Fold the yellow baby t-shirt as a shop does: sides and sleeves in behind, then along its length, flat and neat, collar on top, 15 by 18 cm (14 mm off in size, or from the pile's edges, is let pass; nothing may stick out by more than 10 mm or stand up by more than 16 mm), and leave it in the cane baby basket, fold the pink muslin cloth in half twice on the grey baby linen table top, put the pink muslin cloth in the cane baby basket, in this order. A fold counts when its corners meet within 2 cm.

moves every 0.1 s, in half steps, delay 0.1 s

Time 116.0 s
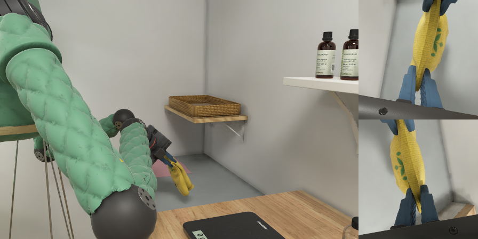C511 R495596533558567546566428522009e474571383 L487596556574567499435572478009e344606613

R502464503498500501500 L502464503e530504497
R501466502 L501466502e528504496
R501468502 L501470502499500503500e526502497
R498472501499500503500 L501472502e527500499
R498474501 L498472501e523500501
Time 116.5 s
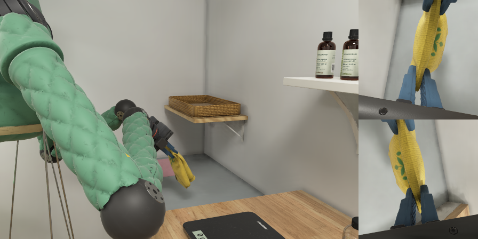C511 R496588533558568545566429523009e478569385 L489587556573568499433571478009e350607613

R498476501 L496476500e522502502
L498484501e516502500
R498492501 L498494501
hold
hold
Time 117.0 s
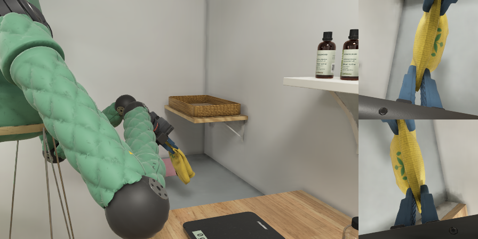C511 R496584533557569545567429523009e480568386 L489584556573569499433571478009e354607612

hold
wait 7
B500499503
B500498513
B500496529
B500494545
